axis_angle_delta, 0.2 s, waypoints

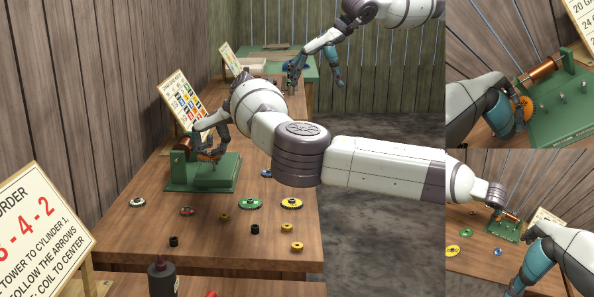R 618 -315 1169, 0 0 -100, 100 0 0, 119, tips 21 -14 152, 30 130 154, 6 130 155. L 921 -127 962, 5 1 -100, -97 -22 -5, 3, tips 26 -43 133, 26 -76 135, 9 -56 79. Camera 427 1154 1483, 31 -89 -34, -95 -32 -4

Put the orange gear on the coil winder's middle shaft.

right position: 0.0 0.0 0.0; rotation: 0.90 -0.43 0.13 0.1
left position: 0.6 -5.0 1.1; rotation: -0.01 -0.43 -0.90 1.0; gripper: 0.0; thumb: 0.4 -2.3 -1.3; index: 0.3 1.9 -1.1; middle: 0.0 0.0 0.0
